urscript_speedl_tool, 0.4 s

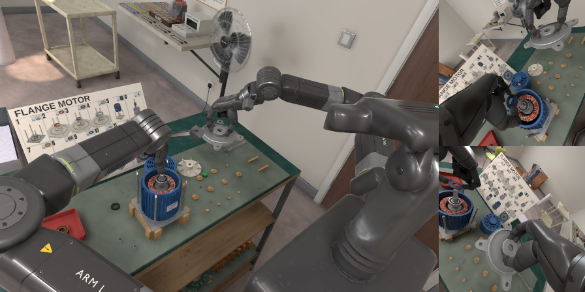R 93 533 745, 0 100 0, -91 0 41, 37, tips 15 21 124, 23 72 125, 6 74 126, -10 43 56, -22 42 51. L -67 563 587, 10 99 1, 18 -1 -98, 17, tips 17 -24 106, 17 -68 108, 6 -45 66, -10 -42 59, -22 -41 53. Base. Camera 1664, 11 62 77, 99 -17 0

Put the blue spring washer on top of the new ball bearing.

speedl(in_tool([0.000, 0.000, 0.000, 0.00, 0.00, 0.00]), a=5) # right
rq_move(196) # right
set_thumb([0.000, 0.000, 0.000]) # right
set_index([0.000, 0.000, 0.000]) # right
set_middle([0.000, 0.000, 0.000]) # right
set_ring([0.000, 0.000, 0.000]) # right
set_little([0.000, 0.000, 0.000]) # right
speedl(in_tool([0.009, -0.002, 0.012, 0.01, 0.00, 0.00]), a=5) # left
rq_move(220) # left
set_thumb([0.000, 0.000, 0.000]) # left
set_index([0.000, 0.000, 0.000]) # left
set_middle([0.000, 0.000, 0.000]) # left
set_ring([0.000, 0.000, 0.000]) # left
set_little([0.000, 0.000, 0.000]) # left
set_base([0.000, 0.000, 0.000])
